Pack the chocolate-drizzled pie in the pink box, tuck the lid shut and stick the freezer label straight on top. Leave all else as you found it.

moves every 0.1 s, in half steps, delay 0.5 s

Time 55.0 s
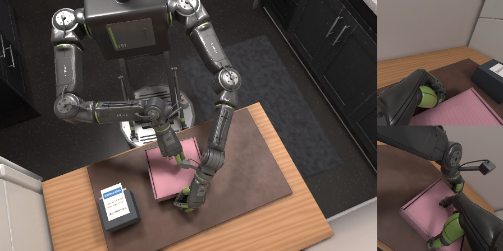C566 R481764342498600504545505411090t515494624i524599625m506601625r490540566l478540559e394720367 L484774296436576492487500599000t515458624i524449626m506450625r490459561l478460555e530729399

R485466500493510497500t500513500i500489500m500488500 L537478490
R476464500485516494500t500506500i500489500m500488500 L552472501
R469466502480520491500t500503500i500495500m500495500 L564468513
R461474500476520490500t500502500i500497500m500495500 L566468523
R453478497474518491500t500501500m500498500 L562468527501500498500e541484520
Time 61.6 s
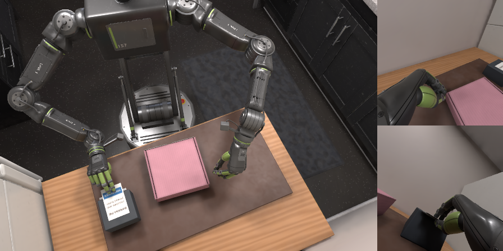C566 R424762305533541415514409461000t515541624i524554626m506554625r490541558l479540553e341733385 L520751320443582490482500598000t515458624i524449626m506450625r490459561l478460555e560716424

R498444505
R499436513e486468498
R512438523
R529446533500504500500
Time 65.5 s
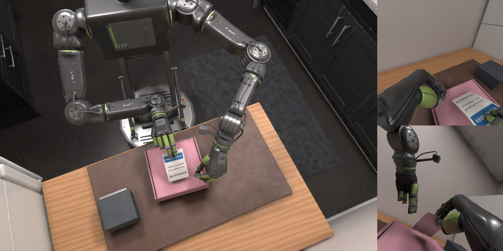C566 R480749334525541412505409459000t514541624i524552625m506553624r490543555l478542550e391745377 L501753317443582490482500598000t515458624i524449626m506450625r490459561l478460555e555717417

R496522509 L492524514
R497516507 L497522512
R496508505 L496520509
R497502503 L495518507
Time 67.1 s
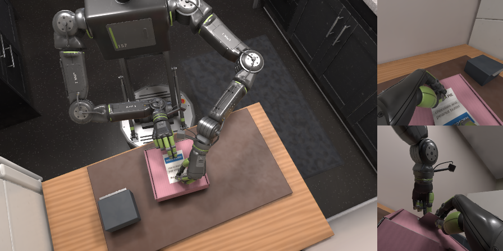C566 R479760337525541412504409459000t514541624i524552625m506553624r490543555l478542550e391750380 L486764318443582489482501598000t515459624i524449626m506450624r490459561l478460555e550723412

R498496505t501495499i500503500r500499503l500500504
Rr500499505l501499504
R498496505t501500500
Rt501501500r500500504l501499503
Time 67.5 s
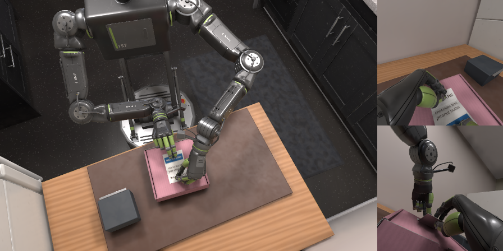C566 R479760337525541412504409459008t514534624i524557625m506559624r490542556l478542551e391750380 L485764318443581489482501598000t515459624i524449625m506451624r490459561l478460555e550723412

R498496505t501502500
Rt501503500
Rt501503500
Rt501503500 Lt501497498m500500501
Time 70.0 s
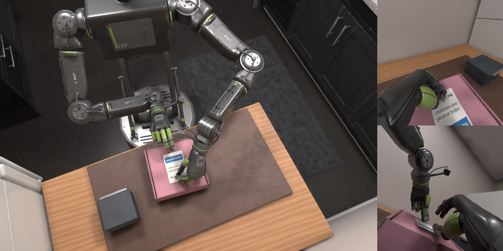C566 R476758345525541412504409459021t515529624i524565625m506564625r490540566l479539559e390750380 L486764319443582489482500598000t515459624i523450625m506450625r490459561l478460555e551722413

R446484498 L493514516m500501499
R464488497 L496512509
R479494497 L498506505
R491496500 L497500507
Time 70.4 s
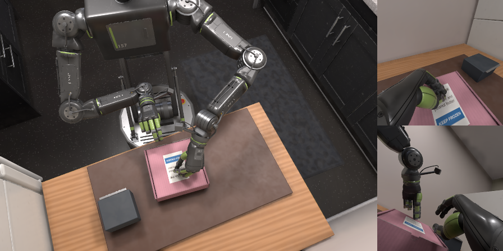C566 R464754352525541412504409459021t515529624i524565625m506564625r490540566l479539559e380753382 L484762325443582489482500598000t515459624i523450625m506450625r490459561l478460555e553722415

L497494512
L493486521
R499498502 L491482531
L488488538
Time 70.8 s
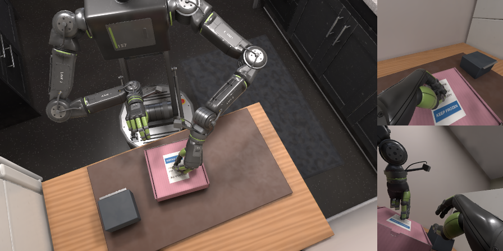C566 R455751352525541412504409459021t515529624i524565625m506564625r490540566l479539559e369750382 L483764328443582489482500598000t515459624i523450625m506450624r490459561l478460555e554723417

L488500538
L491510526
L493516516
L496514509
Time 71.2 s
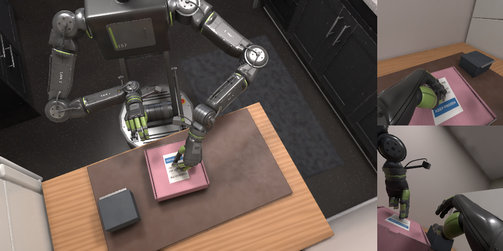C566 R454751352525541412504409459021t515529624i524565625m506564625r490540566l479539559e368750382 L482762331443582490482500598000t515459624i523450625m506450625r490459561l478460555e555723418

L498508505e499496497
hold
L498506504
hold
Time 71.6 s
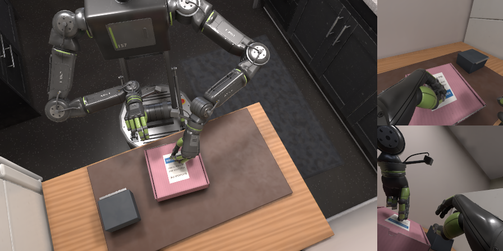C566 R454751352525541412504409459021t515529624i524565625m506564625r490540566l479539559e368750382 L480764338443582489482500598000t515459624i523450625m506450625r490459561l478460555e557724422

hold
Rt500488500i500512500m500513500 L498498504t500499500i500499500m500499501
Rt500479500i500521500m500521500 L501488503t500509501i502488502m500488502r500501502l500500502
R497496501t500482500 L505470502500498500500t500521501i501478501m500481501r500500502l501501503
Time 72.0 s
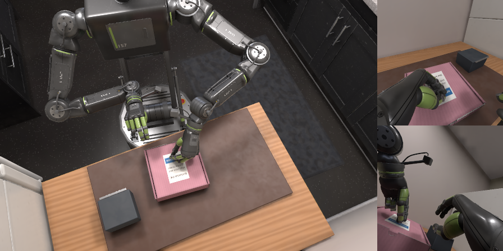C566 R454751352525541412504409459021t515529624i524565625m506564625r490540566l479539559e368750382 L480764338443581489482501598000t515459624i523450625m506450624r490459561l478460555e558724422

R496494500 L515456505500496500500t500524501i501476500m500479500r499500503
R491488500m500503500 L532452512499490502500t500517500i499484499m500483500r500500502l500501502
R487484501499500502500 L549454517498486504500i499492499m500490500r500500502l500500502
R483482499 L560458522498482504500
R484480497501498503500 L568460524498480505500r500501501
R484480497501498503500 L570460524498478505500r500501501
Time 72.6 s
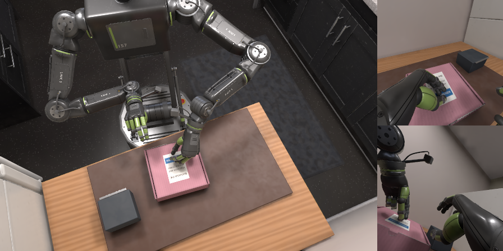C566 R454751352525541412504409459056t515512625i524583625m506583625r490540566l479539559e368750382 L481762338443582489481500598013t515467625i525439627m507440626r490459563l479461557e558722422

R482480496e482480492 L568462524498478504500
R482480496498500504500 L565464522498480504500
R484482497 L561466520498482504500
R487486499499498502500 L546472516498486504500
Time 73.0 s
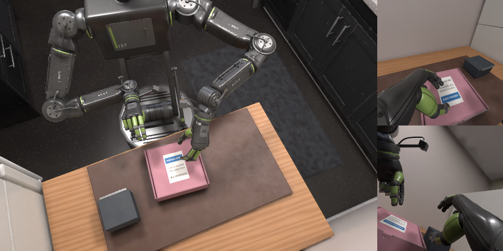C566 R452748351524541412505409459062t515508624i524586625m506585625r490540566l479539559e365748382 L491752341443580483471500596046t515484625i524422626m507423626r490459565l479461559e563718430

R491490500 L527482512499490502500
L513490506
hold
hold
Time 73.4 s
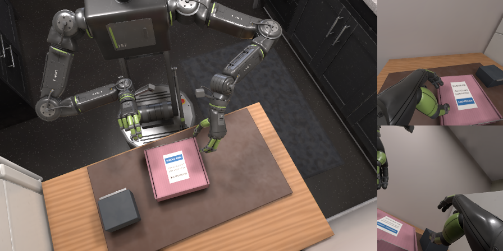C566 R448744350524541412508409459062t515508624i524586625m506585625r490540566l479539559e360744381 L508743345444578471454500589047t515485625i524422626m507423626r490460566l479461560e570713445

hold
hold
hold
hold
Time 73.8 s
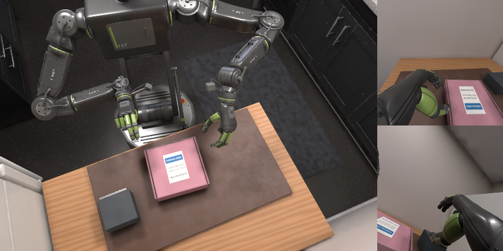C566 R447742350525541412509409459062t515508624i524586625m506585625r490540566l479539559e359743381 L514740347445577467449500586047t515485625i524422626m507423626r490460566l479461560e571712448

R497498501
hold
hold
hold
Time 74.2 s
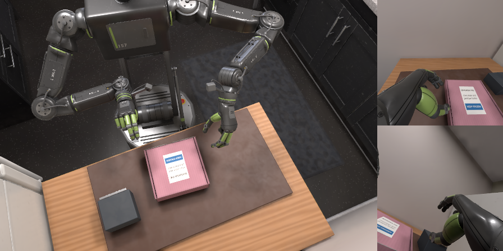C566 R447742350525541412509409459062t515508624i524586625m506585625r490540566l479539559e359743381 L514740347445577467449500586047t515485625i524422626m507423626r490460566l479461560e571712448

hold
hold
hold
hold
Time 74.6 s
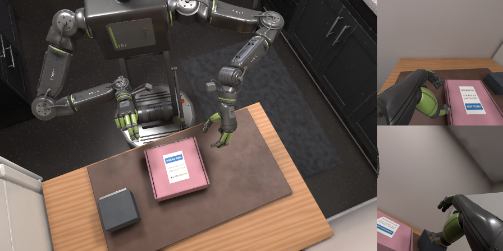C566 R447742350525541412509409459062t515508624i524586625m506585625r490540566l479539559e359743381 L514740347445577467449500586047t515485625i524422626m507423626r490460566l479461560e571712448

done
